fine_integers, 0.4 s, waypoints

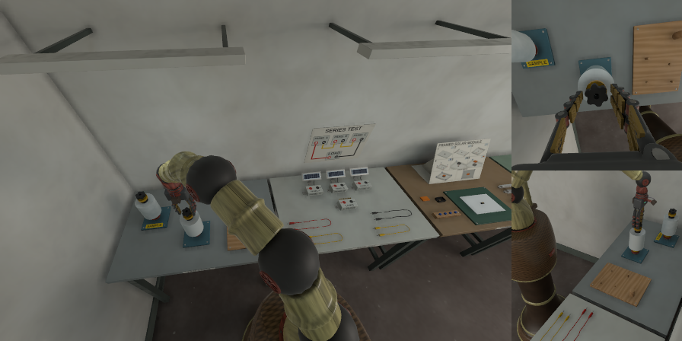R 661 320 261, 0 -1 -100, -26 -96 1, 59. Camera 57 170 1103, 65 -23 -73, -33 -94 1
66054,32027,26128,31070,-4150,-61,5919

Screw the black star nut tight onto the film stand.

66043,32079,26137,30200,-8344,-103,3624
